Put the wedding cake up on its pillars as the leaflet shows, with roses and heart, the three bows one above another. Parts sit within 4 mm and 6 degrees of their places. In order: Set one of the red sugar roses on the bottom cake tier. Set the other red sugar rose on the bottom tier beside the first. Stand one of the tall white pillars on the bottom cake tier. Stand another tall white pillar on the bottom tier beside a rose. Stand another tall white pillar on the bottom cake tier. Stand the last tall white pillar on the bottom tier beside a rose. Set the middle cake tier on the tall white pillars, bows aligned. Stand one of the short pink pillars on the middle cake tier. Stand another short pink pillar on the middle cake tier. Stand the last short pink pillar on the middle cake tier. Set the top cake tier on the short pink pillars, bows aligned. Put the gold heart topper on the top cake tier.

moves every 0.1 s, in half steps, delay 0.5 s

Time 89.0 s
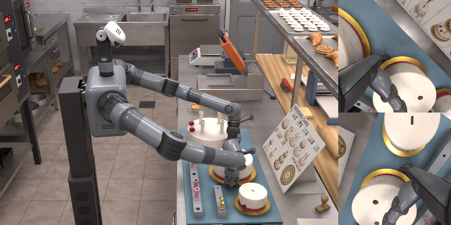C526 R575760626519544588492590456096t517463606i532630606m506632607r479631604e500681550 L581759659486544411493410457096t517537606i532370606m506368607r479369604e499694718

R501492526516500495500 L495492476488502503500m500508504
Ri499492506m500492504r500496503 L495492476m500507504r501506505
Rm500493503 L495492476490500501500m500506503
Rr501495504 Lm500505503r501507506
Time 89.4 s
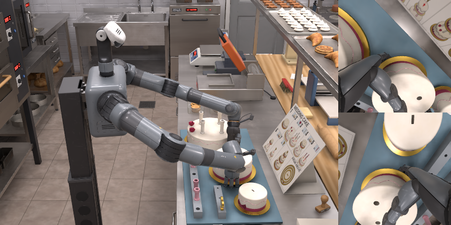C526 R575759626519541589492591460096t517463606i532630606m506630608r479633603e499682549 L580759659486540409493408461096t517537606i532370606m506372609r479368603e499695718

Rm500494502 Lm500504502r501508506
R500490528r501494505 L495492476
R499484526514498497500m500495502 L495484478488500501500m500503502
R499474524516498497500m500496502 L495474480486500501500m500503502r501509506
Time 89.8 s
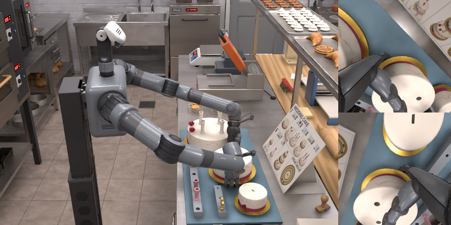C526 R575759626519539590492592462096t517463606i532630606m506628610r479633602e498683549 L580759659485538409494408462096t517537606i532370606m506373609r479367602e499695717

R499464522518500495500i499491506m500496502r501493505 L495466482484500501500m500502502
R497456518518500495500m500496502 L493460482484500501500m500502501r501511507
R495454514518500495500m500497501r501492506 L491456482484500503500i499505504r501512508
R495454512516500497500i499491506r501491506 L493456482484500503500
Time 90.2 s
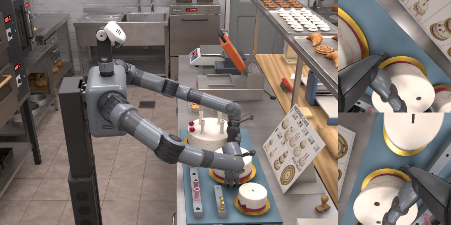C526 R575759626519539590493592462096t517463606i532631606m506628609r479632602e498683548 L580759659486538409493408462096t517537606i532370606m506372609r479367603e499695718

R499456510516502497500m500498501 L495458482486500501500m500502501r501513509
R501460512514500497500i499491506r501490507 L495464484486500501500r501514509
R499470516m500499501 L493472484i499506504r502515509
R497478520508500498500m500499501r501490507 L493480484m500501500r502515509
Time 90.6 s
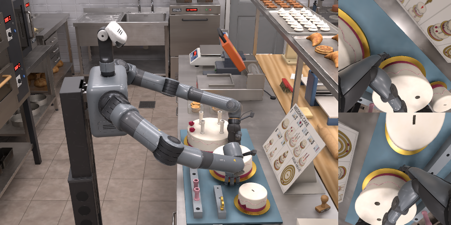C526 R575755626518533593494594468096t517463606i532630606m506629609r479633602e496683546 L581755661485533407494405468096t517537606i532370605m506370608r479366601e498695720

R497482520r501490507 Lr502515509
Rm500500501r501489507 Lm500500499r502515509
Rm500501500 Lm500499500r502515510
Rr501489507 Lm500499500
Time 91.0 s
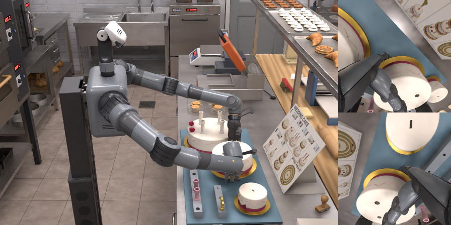C526 R575750624519528594495596473096t517463606i532630606m506629608r479633602e494682544 L581749661485527405495404473096t517537606i532370606m506371608r479367602e498694722

Rm500500499r501489507 Li499505504m500498500
R499480520m500501499 L493482482
R497460522508500498500r501489507 L491464486m500499499
R495434526508498498500 L488438493492498500500i499505503r502515509
R494414536510496497500r501488507 L482416503490494503500e489484553
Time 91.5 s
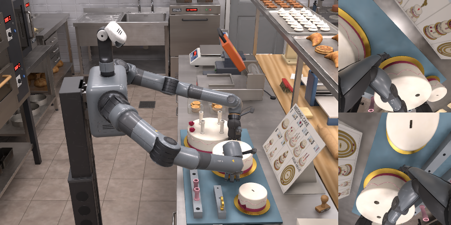C526 R575749624519527594495596473096t517463606i532630606m506630609r479632603e493682543 L581749661485527405495404473096t517537606i532371606m506370608r479368603e498694723

R493404546510492499500e514468505 L477406517488492503500i499504503
R493402556512490499500 L473406527488490501500
R493404560512490497500r501489507 L474410535488490501500
R491410561512488499500r501491506 L474414537488490503500
R491408559512488499500r501493505 L474414537486488503500r501510507
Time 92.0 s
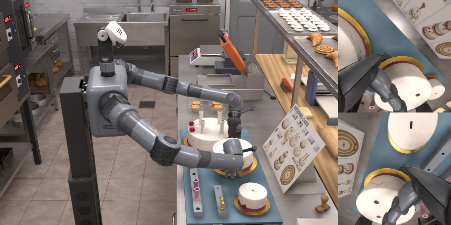C526 R575747625519527595495596474096t517463606i532630606m506631608r479632603e493680543 L581746662485527405495404474096t517537606i532370607m506369608r479369603e497693726

R489414561514488499500r501494504 L470416540486488501500i499506504
R488422567514486499500r501495504 L467422548486488501500r501509506
R486434577514484499500r500496503 L463436556486484501500r501509505
R487446587512482499500 L461450564488482501500r501508505
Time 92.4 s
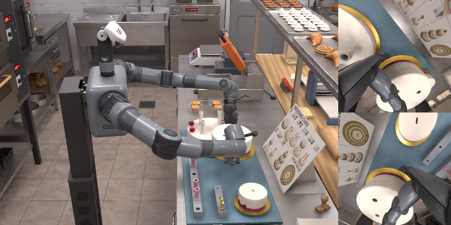C526 R574729633513523596497597477096t517463606i532630606m506631608r480627606e495674543 L578728671492523403498403477096t517537606i532369606m506369607r480373606e492690741

R487458593510480501500i499490507r500496503 L460462568490482499500i499506504r501507504
R485466597510480501500r500496503 L460470570490482499500r501507504
R483474599508480502500r500496502 L458476568492480500500r501506504
R481474601506478502500r500496502 L456476568494480500500r501506504
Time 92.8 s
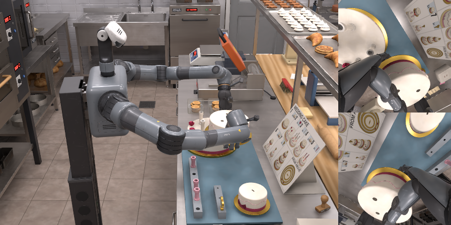C526 R573714643504518598498598482096t517463606i532630606m506631608r480628606e499672547 L573714683501517401501401483096t517537606i532369606m506369607r480372606e484687753

R482474603506478502500 L456476568494480498500e426470540
R480476603506478502500i499489507r500497502e533498590 L456478568494480500500i499507505r501506504
R480478605506478502500e527496597 L458480568494480500500
R480478603504480502500 L460482568494480498500r501506504
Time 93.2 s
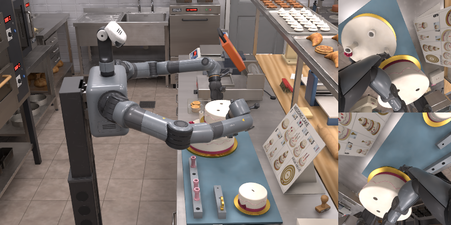C526 R571708659490514599499599486096t517463606i532631606m506631608r480629605e507673558 L567708700515513402504401487096t517537606i532370606m506369607r480372605e470685765

R479492593504482502500 L465494558496482498500r501506504
R480504577506484502500i499489507 L470506544496486498500i499508506
R485514551506490502500r500497502 L481514521496492498500r501506505
R487514527 L494514498496496498500
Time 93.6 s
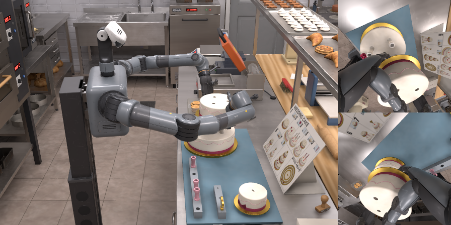C526 R570707678475513596500599486096t517463606i532631606m506631608r480630605e515674575 L558706718530512405507401489096t517537606i532369605m506369607r480370605e454679774

R488506509504498502500 L501506484
R488496505r500497502 L501496482r501507505
Li499509506
R485486513
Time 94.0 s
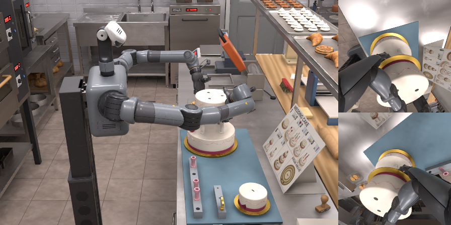C526 R567708696462513592501599486096t517463606i532630606m506631608r480630604e518675594 L551708734542512410508401490096t517537606i532369605m506369607r480370604e441672777

Li499509506
L497486488r501508505
hold
Ri499490508 Lr501508504
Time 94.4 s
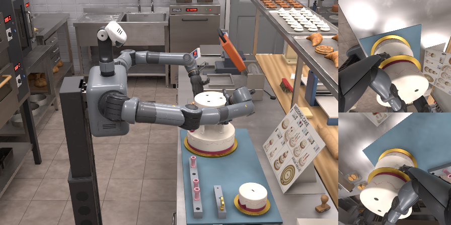C526 R568713698461513591502599486096t517463606i532630606m506631608r480631604e518677598 L551713736543512411509401490096t517537606i532369606m506369607r479369604e440673777

hold
R487490511 L499490486i499508506
R489498513506498502500 L501498488r501506504
R489502513i499487508 L501504488r501505504
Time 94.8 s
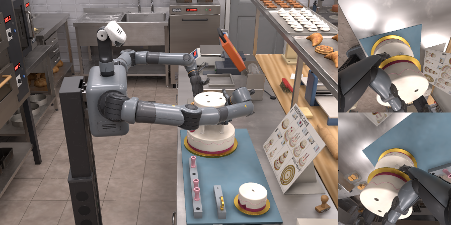C526 R567713698461513591502599486096t517463606i532630606m506631608r479631604e518677598 L551713736543512411509401491096t517537606i532370606m506369607r479369604e440673777

R489500511 L501502488
R486500509i498486508 L499502486r501505504
R486502509 L499504484
R488502507 L497504486
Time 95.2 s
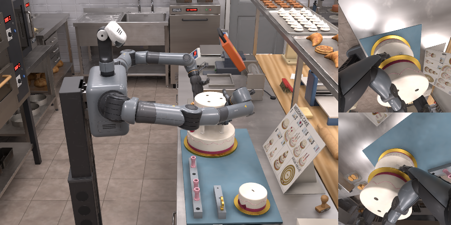C526 R568713698461513591502599486096t517463606i532632606m506631608r479631604e518677598 L551713736543512411509401490096t517537606i532370606m506369607r480371604e440673777

R490502505 L497502490r501506504
R490500507r500497501 L500500492
Ri499492505r500499500 Lr500503502
Ri499494504r500502499 Li499505503
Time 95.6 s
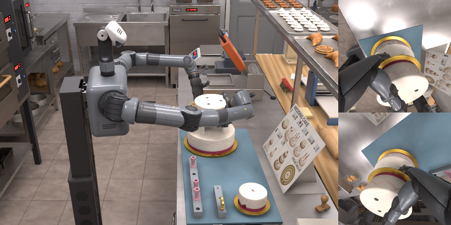C526 R568717698461513591502599487096t517463606i532630606m506631608r480631604e517679599 L551717736544512411509401491096t517537606i532370606m506369607r480370604e440675777

Ri499495504r500503498 L499494490r500500501
Ri500496503 Li500503502r500499500
Ri500496503 Li500502501
R492492504i500496503r500501500 Lr500499499
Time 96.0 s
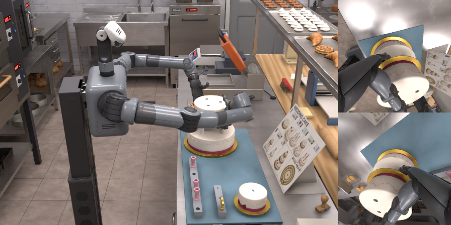C526 R568719698461512591502599487096t517463606i531626609m506631608r480628606e517680600 L550719737544512411508401491096t517537606i532373608m506369607r480373606e440676777

R496496498i500497502 L496498498i500502501
R499502490500498500500 L492502506500500500500i500501501
R507502476498500500500i500498501 L487504521504500502500r500499499
R514500463494500498500i500501500 L484502531506500504500i500498499
R520500457488500495500i500504497 L486500529512500505500i500497498
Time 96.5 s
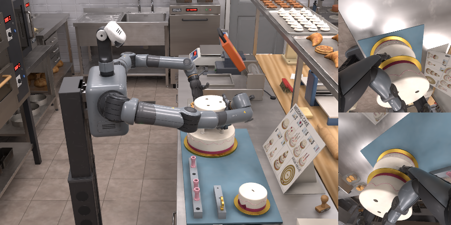C526 R567720698461512591502599488096t517463606i531627608m506631608r480630604e517680600 L551719736543512411508401491096t517537606i532373608m506369607r480371606e440677777

R522500457483500491500i501505497 L491500521516500507500
R518500463483500491500 L495500512516500507500i500498498
R512500471488500495500 L496500506512500507500
R507498486492500496500 L496498504508500504500
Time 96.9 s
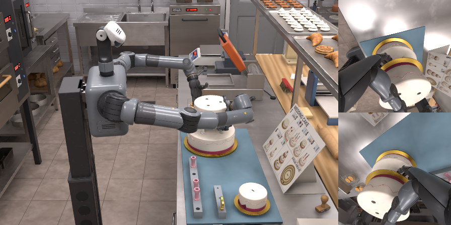C526 R568720695460513591502599486096t517463606i531624610m506631608r479631604e517681599 L549720739543514411509401489096t517537606i531374609m506369607r480370605e439676777

R502500496i500500499
hold
hold
hold
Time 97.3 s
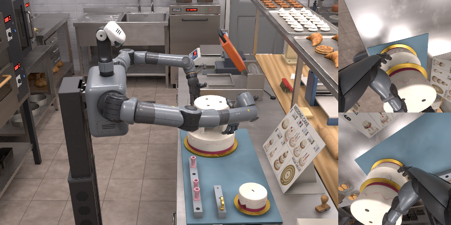C526 R572721686461525589507597476096t517463606i532630607m506631608r479631604e518677595 L547721744543525413514403479096t517537606i532371607m506369607r480370604e439672778

Rt500501501i500498502r500499500
Rt500507506i499492508m500495505r501485507
Rt500515512i498486513m500491509r505442507
Rt500518512i498480514m500481514r507416480
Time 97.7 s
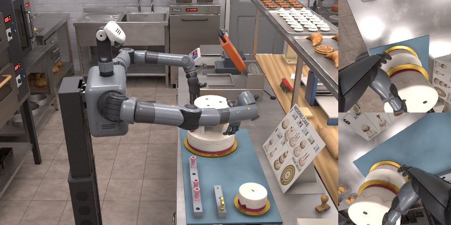C526 R573721685462528588508596473096t517463606i532629606m506631608r479631604e518675595 L547721744542528414515404476096t517537606i532370606m506369607r480370604e439671778

Rt500518510i498486509m500485511r506428461
Ri499493503r502464456
Ri499495503m500492504
hold
Rt500503501i499491503m500494502r500499497
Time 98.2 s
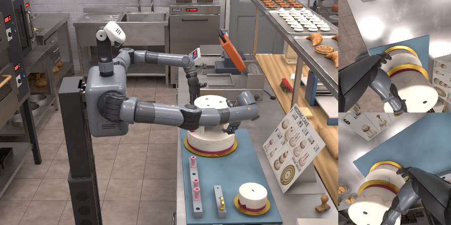C526 R573721685462528588508596473096t517472615i531621615m506625614r483595614e518675595 L547721744542528414515404477096t517537606i532370606m506369607r480370604e439671778

R494502494500494496500t500507502i499486502m500491501 L500492504504506498500
R487504489497488490500t500511501i498484501m500487500 L499484512510514493500
R483506483495482482500t500511501i499487500m500488500 L499476520513522489500
R477508479495476476500t500513500i499488500m500489500 L499470524517526487500
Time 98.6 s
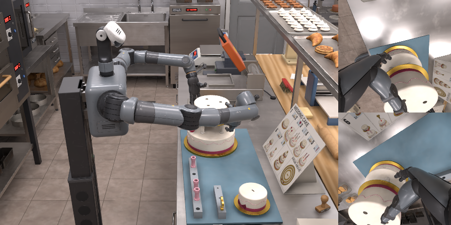C526 R573721685462528588508596473096t517487622i529609622m506610623r487541568e518675595 L547721744542528414515404477096t517537606i532370606m506369607r480370604e439671778

R475510477495472476500t500512500i499488500m500488500 L499464524519528485500
R473510475495472476500t500512500i499494500m500488500 L497464526521530485500
R473508477495474476500t500511500i500495500m500488500 L497464526521530485500
R475510477495474474500t500503500m500499500 L497466526519528485500
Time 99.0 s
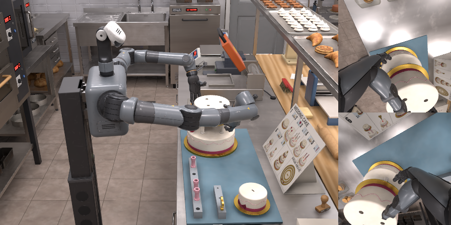C526 R571722684458531585515595473083t517495624i528592625m506598625r487540567e518675593 L546719746537530412510405471096t517537606i532370606m506369607r480370604e439671778

R473510477495472474500t500499500i500499500m500499500 L497464526519528485500
R473510477493472476500t500502500i500499500m500498500 L497464526519530485500
R473508479493474476500t500504500i500498500m500495500r500500499 L499464524519530485500
R473508479495474476500t500501500i500499500m500499500r500501500 L499466524519528485500
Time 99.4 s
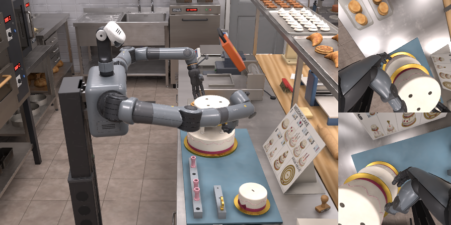C526 R565724678449543574537589474057t517509624i527581625m506584625r487540567e518672586 L546712751522540411492410457096t517537606i532370606m506369607r480370604e441669778

R473510477495472476500t500501500i500499500m500499500r500501500e492478472 L497466524519528485500e502494498
R473510477495472476500t500501500r500500501 L495464524519530485500e504486500
R471510480495474476500 L497466524519530485500
R471510478495474476500 L497466524521528485500
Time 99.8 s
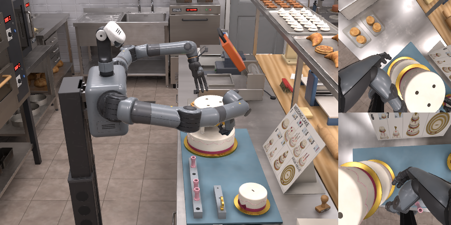C526 R559727673444557561558579479051t517512624i526579625m506581625r487540567e517669579 L544704757507551414472419449096t517537606i532370606m506369607r480370604e442667777

R471510478493474476500 L497466522519528485500
R471510478493474474500 L497464522519528485500
R471510480495472474500 L497464524519528485500
R471510480495472476500 L495464524519530485500
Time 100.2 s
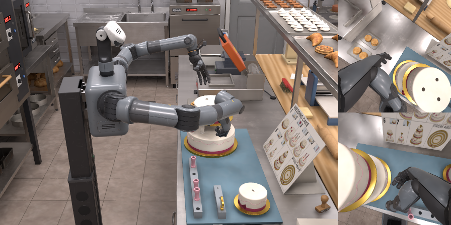C526 R554729668445569547574566490048t517514624i526578625m506579625r487541567e515665573 L544697763496563422451431447096t517537606i532370606m506369607r480370604e443665777

R471510478495474476500 L495466522521530485500
R471510478495474476500 L495466522521528485500
R469510478493474476500 L495466522519528485500
R469510478493474476500 L495464522519528487500
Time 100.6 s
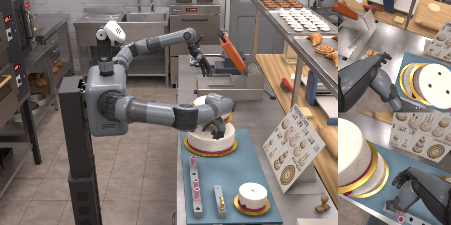C526 R547732663452581533586550503047t517515624i526578625m506579625r487540567e513661568 L543690769488575434433445450096t517537606i532370606m506369607r480370604e443662777

R469512478495472476500 L495466522519528487500
R471512478495472476500 L495466522519530485500
R469512478495474476500 L495466522519530485500
R469512478495474476500 L493466522519528485500
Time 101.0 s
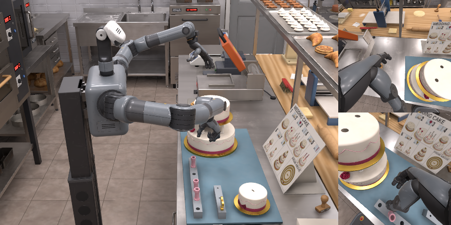C526 R541735658462590520592534519047t517515624i526578625m506579625r487540567e510659562 L542683774484585450418461459096t517537606i532370606m506369607r480370604e442660777

R469512478493474476500 L493466522519528485500
R469512476493474476500 L493466524519528485500
R473524479495478478500 L493468524519528485500
R479538483497482482500 L493468522519528485500
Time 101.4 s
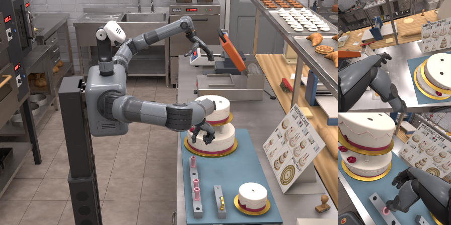C526 R535738653476597510591519537047t517515624i526578625m506579625r487540567e507656557 L541676780485593466407475474096t517537606i532370606m506369607r480370604e442658777

R485542491497488490500 L495470520519528487500
R494536496 L497474518517524489500
R500524500 L497480514512518491500
R502510500500500500500 L497486510508512494500
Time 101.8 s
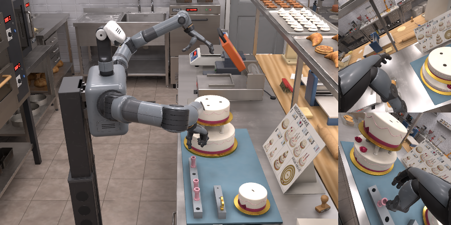C526 R529741648493600502584505553047t517515624i526578625m506579625r487540567e504654553 L540669786490598483401489492096t517537606i532370606m506369607r480370604e440656777

L498492506504506496500
hold
hold
hold
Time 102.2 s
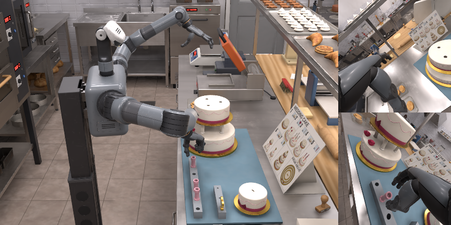C526 R527749646500600500580500559047t517515624i526578625m506579625r487540567e503658552 L539663790498600497401498511096t517537606i532370606m506369607r480370604e439655777

R500500500
hold
Rt500501500i500498500m500498500
R498510502t500505500i500495500m500495500
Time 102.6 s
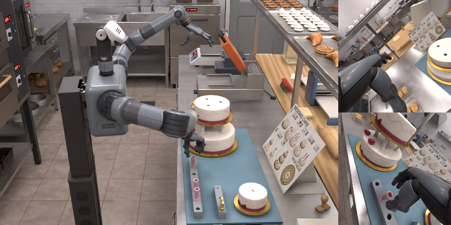C526 R527749646500600500580500559047t517515624i526578625m506579625r487540567e504659552 L538661792500600500401500515096t517537606i532370606m506369607r480370604e439655777

R500524502m500495500
R500532502t500505500i500495500m500495500
R500532502t500504500i500495500m500495500
R500520500t500504500i500495500m500495500
R500508500t500504500i500495500m500495500
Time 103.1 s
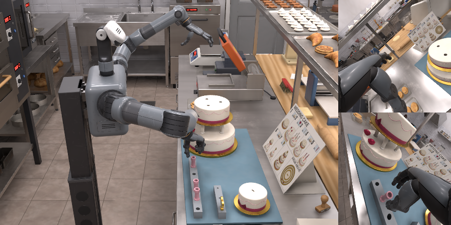C526 R527749646500600500580500559046t517515624i526578625m506579625r487540567e504659552 L539662792500600499401500515096t517537606i532370606m506369607r480370604e439655777

Rt500504500i500495500m500495500
Rt500504500i500495500m500495500
Rt500505500i500495500m500495500
Rt500505500i500495500m500494500
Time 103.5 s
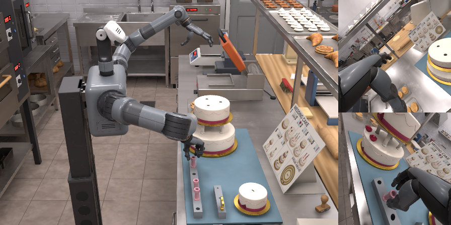C526 R527755646500600500580500559035t517520624i526572625m506572625r487540567e505663554 L539662791500600499401500515096t517537606i532370606m506369607r480370604e439655777

Rt500505500i500495500m500494500
R500498498t499502500i500495500m500497500
R498480498t499500500m500500499
R498456500t500506498i500498499m500497498r500500499
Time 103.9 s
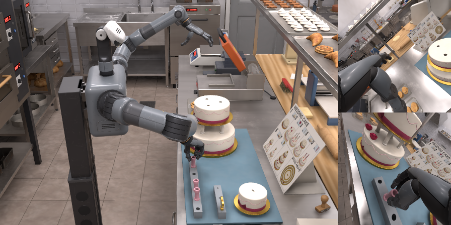C526 R527757646500600500580500559024t517525624i525565625m506566625r487540567e505664554 L538662791500600499401500515096t517537606i532370606m506369607r480370604e439655777

R502436502t501512497i500497499m500494498r500500497
R502428504t502513497i500497498m500494498
R509422516t501511497r500500497e494452500
R518418531500498500500i500495498r500500497e503454516 Le498494498
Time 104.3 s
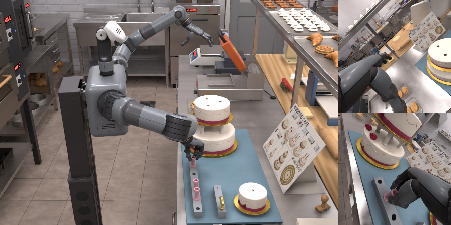C526 R527756646500600500580500559017t517528624i525561625m506562626r487540567e505664554 L539662791500600499401500515096t517537606i532370606m506369607r480370604e439655777

R529418549m500493497r500500497e514462531
R535420560500498500500t501511497r500500497 L500498502502500500500
R540420566r500500497
R540420568500498500500
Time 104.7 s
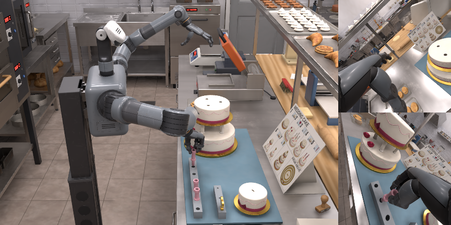C526 R527744647500600500581500559015t517529624i525560625m506562625r487540565e503657552 L539662791500600499401500515096t517537606i532370606m506369607r480370604e439655777

R538420568t501512497r500501497
R538420566500498500500
R538420566r500501498
R540422568500498498500i500494498m500493497r500501499
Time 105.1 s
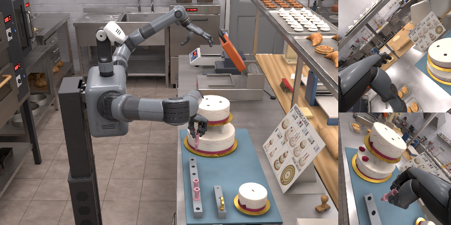C526 R533726656500600500580500560015t517529623i525560624m506561625r487540561e505648557 L538661791500600500401500515096t517537606i532370606m506369607r480370604e438654777

R542428570500496498500
R544432574t501513496r500501499
R546442582502498500500t501514496m500492497r500501499
R549454587
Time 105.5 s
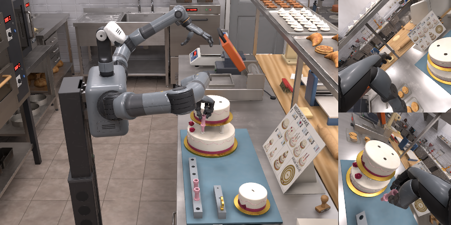C526 R541709671499600500579501561015t517529623i525560624m506561625r487541558e510643569 L538662792500600500401500515096t517537606i532370606m506369607r480370604e438654777

R551468591500498498500
R553476593500496498500
R549492585
R542512570502498498500
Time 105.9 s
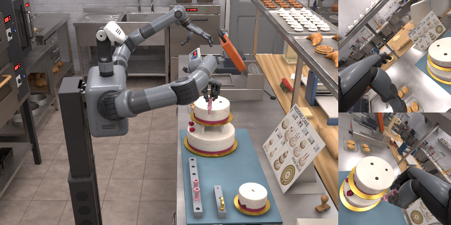C526 R550693686500600499578501563015t517529623i525560624m506561625r487542557e514640583 L538661792500600500401500515096t517537606i532370606m506369607r480370604e438654777

R526522543
R513526515
R504520500
R502514498
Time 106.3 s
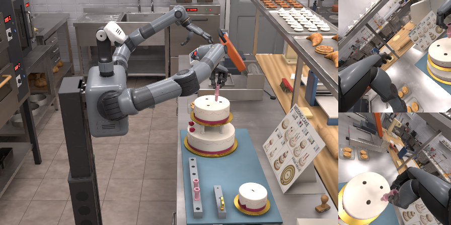C526 R561685706499600499576501565014t517530623i525560624m506561625r486543556e515641606 L538661792500600500401500515096t517537606i532370606m506369607r480370604e438654777

hold
R500504500
hold
R500502500
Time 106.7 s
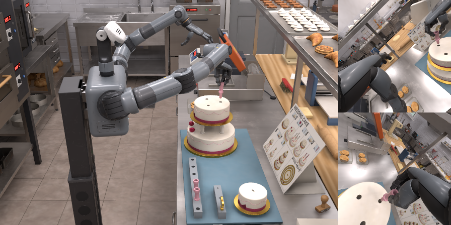C526 R567688716499600499576501565014t517530623i525560624m506561625r486543556e514646619 L538662792500600500401500515096t517537606i532370606m506369607r480370604e438654777

hold
hold
hold
hold
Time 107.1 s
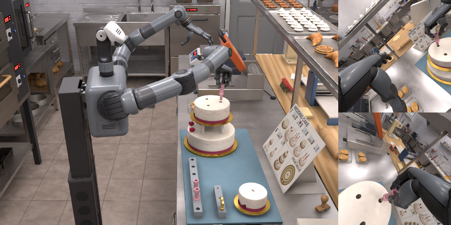C526 R568690716500600500576500565014t517530623i525560624m506561625r486543556e514647619 L538661791500600500401500515096t517537606i532370606m506369607r480370604e438654777

R494504498
R490508497498500498500
R492510498
R500508500
